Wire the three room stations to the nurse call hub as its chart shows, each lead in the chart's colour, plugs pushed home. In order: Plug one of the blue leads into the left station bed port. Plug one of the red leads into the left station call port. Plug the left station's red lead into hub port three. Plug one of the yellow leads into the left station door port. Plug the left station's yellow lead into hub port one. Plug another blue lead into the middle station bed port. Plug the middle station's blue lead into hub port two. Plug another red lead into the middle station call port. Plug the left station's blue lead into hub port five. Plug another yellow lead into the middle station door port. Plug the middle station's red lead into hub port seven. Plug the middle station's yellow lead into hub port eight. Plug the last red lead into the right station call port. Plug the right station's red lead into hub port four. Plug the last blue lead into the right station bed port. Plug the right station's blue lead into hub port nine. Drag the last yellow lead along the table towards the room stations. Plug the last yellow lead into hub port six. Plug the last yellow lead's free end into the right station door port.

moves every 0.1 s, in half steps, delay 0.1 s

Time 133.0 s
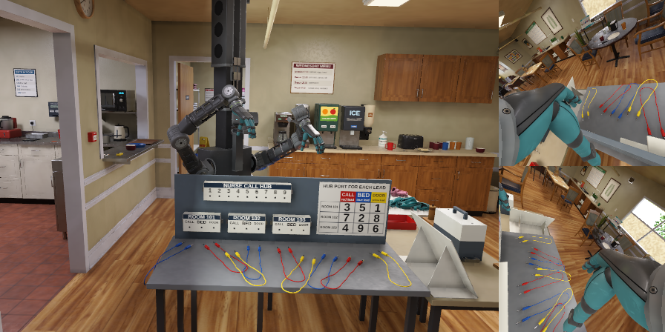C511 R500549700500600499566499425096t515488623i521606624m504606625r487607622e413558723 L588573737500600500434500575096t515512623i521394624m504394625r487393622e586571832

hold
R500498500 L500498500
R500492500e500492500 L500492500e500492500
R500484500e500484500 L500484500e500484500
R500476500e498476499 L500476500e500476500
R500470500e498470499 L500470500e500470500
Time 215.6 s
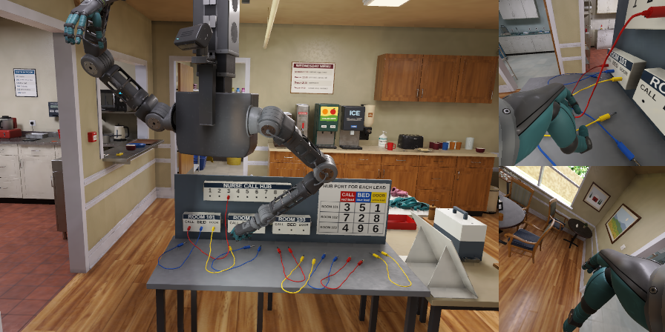C511 R378464552500600499475499403096t515488623i521606624m504606625r487607622e349473637 L498681687492587548599500517014t517474606i517432607m506457575r490460566e587579642

L501556550500488500500
L494550545500490500500
L483544540500494500500
L470534530
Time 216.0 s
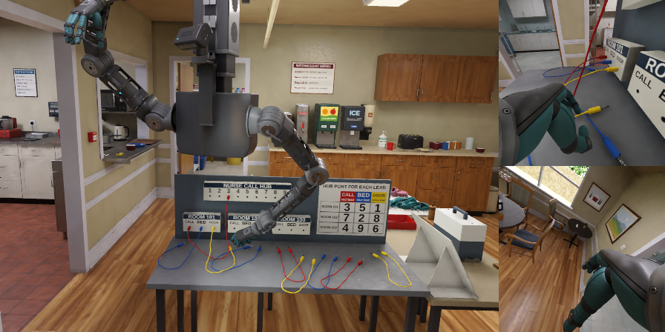C511 R378464552500600499475499403096t515488623i521606624m504606625r487607622e349473637 L497694698487587548597500525014t517474606i517432607m506457575r490460566e576586651

L461526522
L459518515
L460512511
L465508508
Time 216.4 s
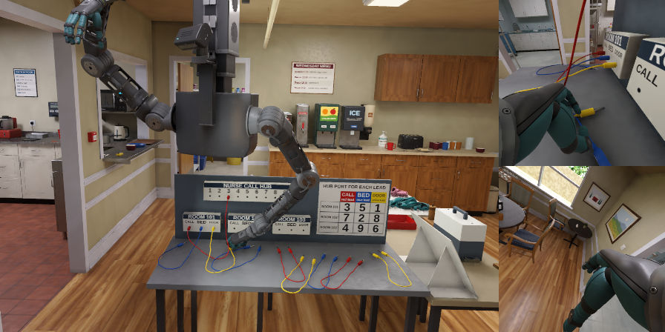C511 R378464552500600499475499403096t515488623i521606624m504606625r487607622e349473637 L491699703487587548597500525014t517474606i517432607m506457575r490460566e570589654

L469508506
L480514502
L490520500
L498522499
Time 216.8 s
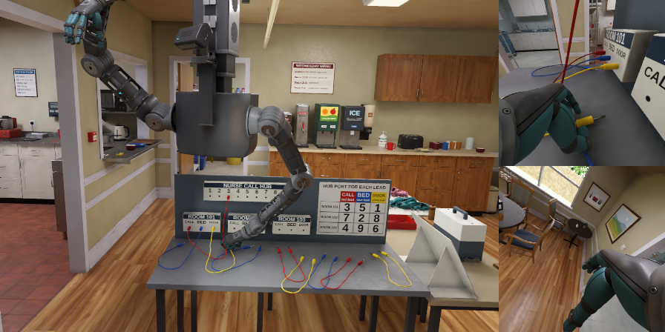C511 R378464552500600499475499403096t515488623i521606624m504606625r487607622e349473637 L485701704487587548597500525014t517474606i517432607m506457575r490460566e565592656

L498520499500498500500
hold
hold
hold
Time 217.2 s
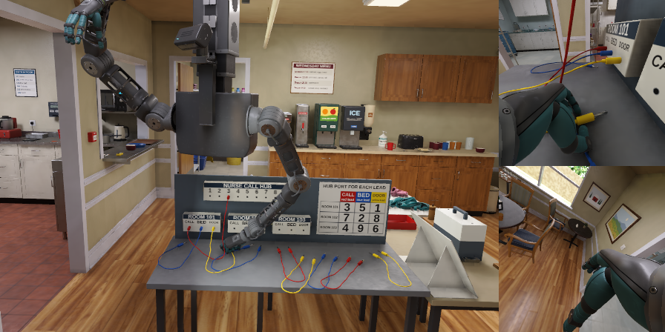C511 R378464552500600499475499403096t515488623i521606624m504606625r487607622e349473637 L484704704487587548597500526015t517474606i517432607m506457575r490460566e562594655

hold
hold
Lt500499500
L502500501t500496499i500503499m500500499r500500499
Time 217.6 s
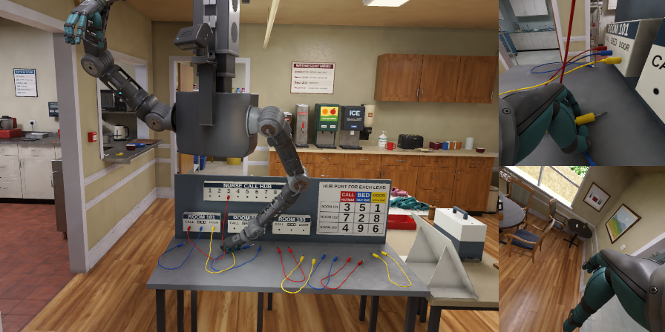C511 R378464552500600499475499403096t515488623i521606624m504606625r487607622e349473637 L484704704487587548597500526015t517474606i517432607m506457575r490460566e562594655

Lt501489496i502510496m500500497r500500497
Lt502481492i503517492
Lt503479490i504518490m500500497r500500497
Lt499504502i499499503m500500502r500500502
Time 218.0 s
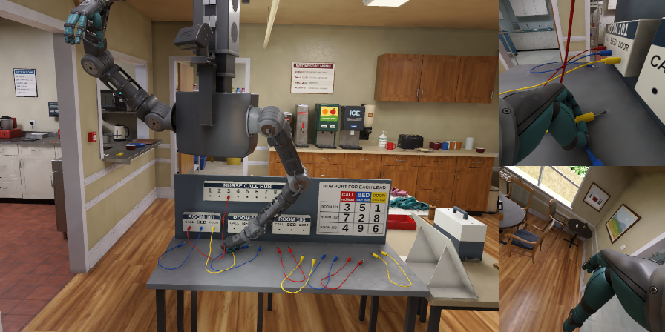C511 R378464552500600499475499403096t515488623i521606624m504606625r487607622e349473637 L484704704487587548597500526003t518467604i519440605m506457572r490460563e562594655

Lt500496499i501507499m500500501r500500501
Lt501487494i503515493m500500498r500499498
L501500498t502481490i504518489r500500497
Lt502479488i504519488m500500497r500500497
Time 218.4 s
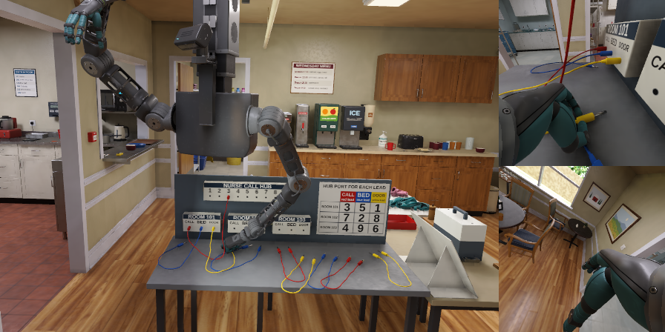C511 R378464552500600499475499403096t515488623i521606624m504606625r487607622e349473637 L484704704487587548597500526002t518466605i518441606m506457571r490459563e562594655

Li504520488m500500497r500500497
Lt502479487m500500497
Li504521487m500500497r500499497
Lt502478486i505522485m500500497r500499497
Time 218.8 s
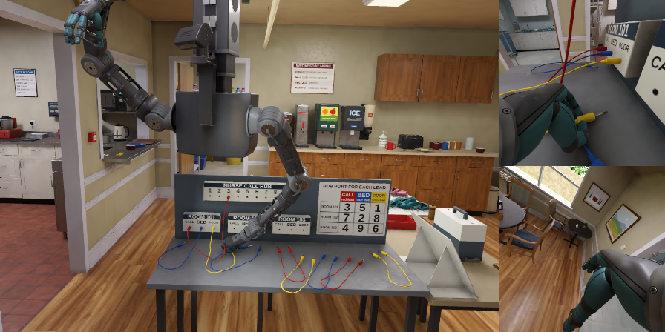C511 R378464552500600499475499403096t515488623i521606624m504606625r487607622e349473637 L484704704487587548597500526001t519466606i519441608m507457567r490459559e562594655

L502500501
L506484499m500499498r500499498
L512466495
L527456486
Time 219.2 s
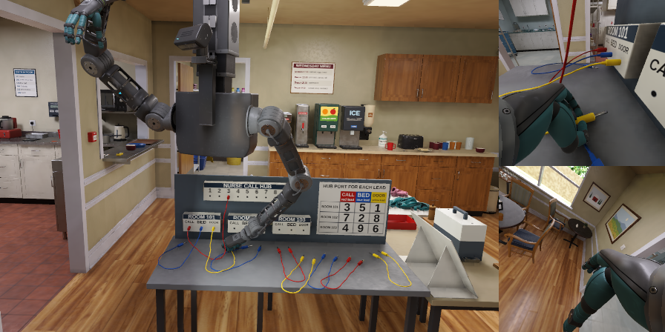C511 R378464552500600499475499403096t515488623i521606624m504606625r487607622e349473637 L485702703487587548597500526001t518465607i518442609m507456564r490458556e563593656

L540454476t502477485i505522484m500499499r500499500
L545452464500504500500
L538446456500510500500
L518438440500518500500
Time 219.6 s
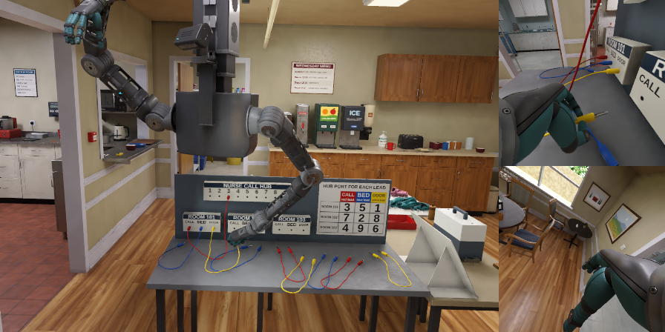C511 R378464552500600499475499403096t515488623i521606624m504606625r487607622e349473637 L493692698488587548597500524002t518465607i518442609m507455563r490457556e575586654

L503428430500526500500
L493422424500532500500
L493426430500530500500e531492412
L496450455502520501500e517494441
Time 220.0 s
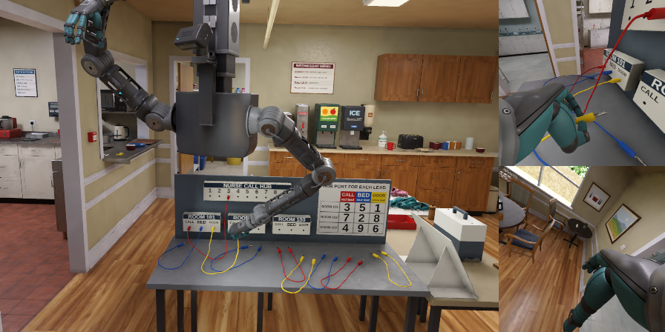C511 R378464552500600499475499403096t515488623i521606624m504606625r487607622e349473637 L494677684497587549600500506002t518465607i518442609m507455563r490457556e585582639

L500478482502510501500e506498474
Le500502490
hold
hold
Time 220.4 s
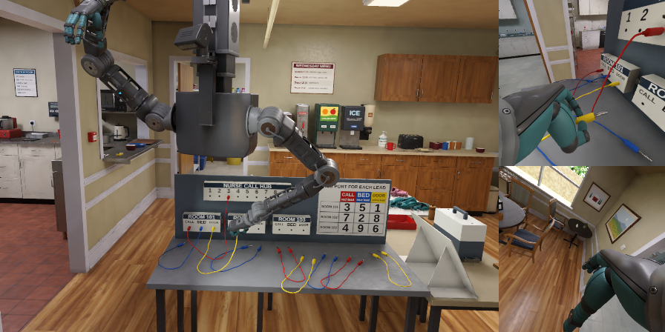C511 R378464552500600499475499403096t515488623i521606624m504606625r487607622e349473637 L494673679500587549600500499002t518465607i518442609m507455563r490457556e588581631

hold
hold
L468468489
L437438479
L417420481
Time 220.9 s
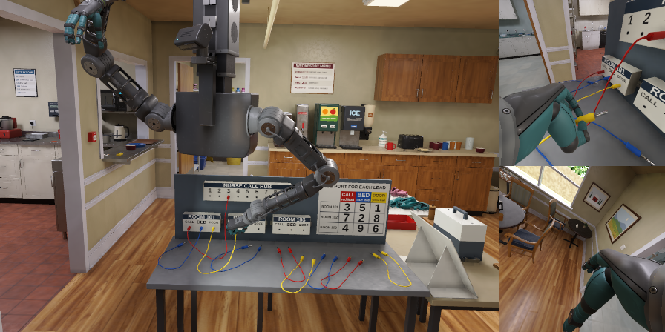C511 R378464552500600499475499403096t515488623i521606624m504606625r487607622e349473637 L490669678500587549600500499002t518465607i518442609m507455563r490457556e588581632

L421422489
L423424512
L427428536
L434434562
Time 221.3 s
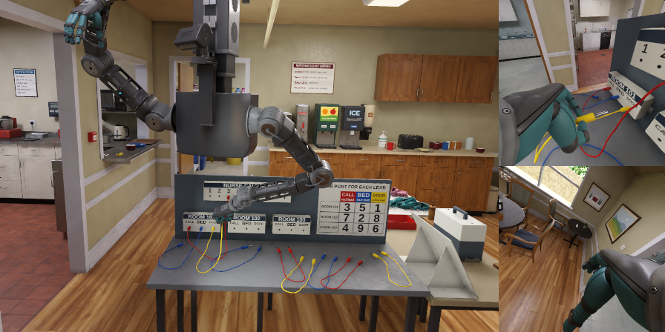C511 R378464552500600499475499403096t515488623i521606624m504606625r487607622e349473637 L472652679500587549600500499002t518465607i518442609m507455563r490457556e581585642

L441440575
L445446582
L449450585
L453456586
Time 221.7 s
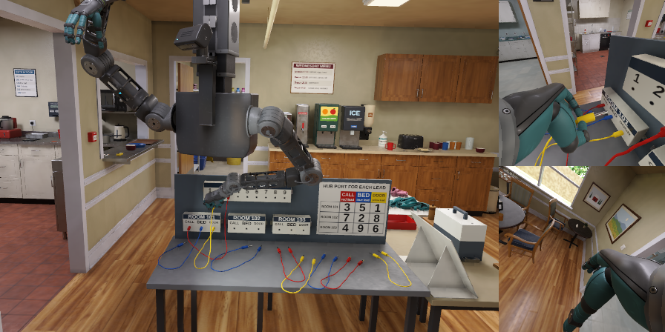C511 R378464552500600499475499403096t515488623i521606624m504606625r487607622e349473637 L462641693500587549600500499002t518465607i518442609m507455563r490457556e575585655

L458466582
L474486572
L488506555
L499512533
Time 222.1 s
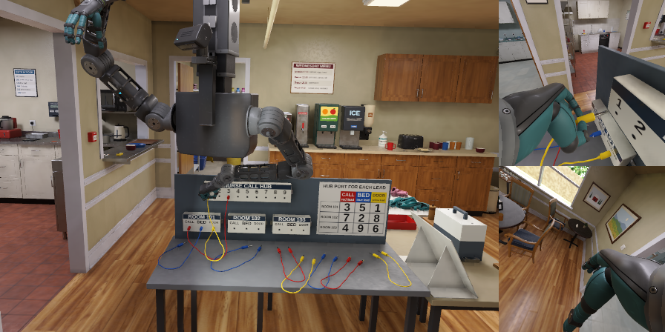C511 R378464552500600499475499403096t515488623i521606624m504606625r487607622e349473637 L455636709500587549600500499002t518465607i518442609m507455563r490457556e567582669

L500508513
hold
L500500500
hold
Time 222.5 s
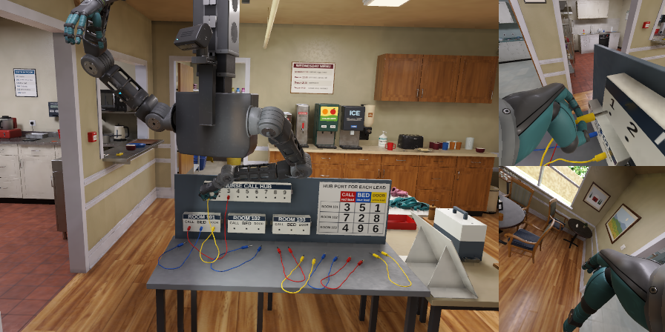C511 R378464552500600499475499403096t515488623i521606624m504606625r487607622e349473637 L454638712500587549600500499002t518465607i518442609m507455563r490457556e566581670

hold
hold
hold
hold
